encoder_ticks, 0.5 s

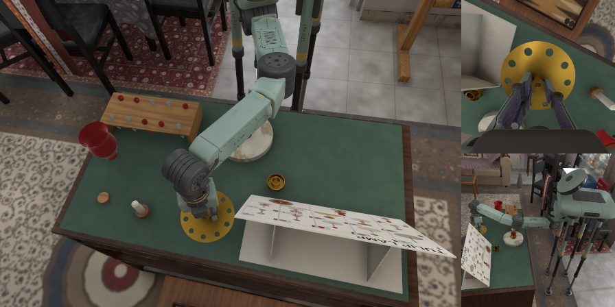R joints -33 105 87 49 81 102 130, 885 86 131, 0 0 -100, 54 -84 0, 22. Torso joints 608. Base. Camera 1076 306 920, -41 -25 -88, -37 93 -9
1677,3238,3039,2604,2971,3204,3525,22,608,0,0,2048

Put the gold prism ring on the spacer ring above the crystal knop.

1503,3300,2944,2923,2874,3239,3286,14,608,0,0,2048
